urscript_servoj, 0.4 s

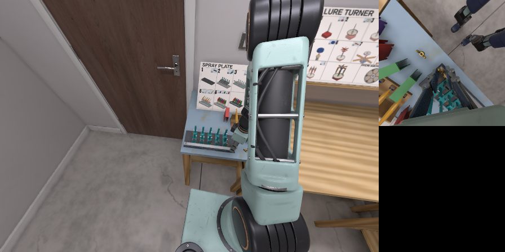R joints -17 39 -23 129 46 21 70, 391 -21 47, -1 1 -100, -90 43 1, 24. Torso joints 434. Base. Camera -8 149 741, 57 11 -81, 19 -98 0
servoj([-0.2966, 0.6863, -0.3999, 2.2471, 0.8003, 0.3607, 1.2251])
rq_move(211)
set_torso([0.434])
set_base([0.000, 0.000, 0.0000])

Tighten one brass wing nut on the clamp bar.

servoj([-0.3513, 0.6334, -0.4649, 2.2566, 0.7421, 0.4132, 1.2621])
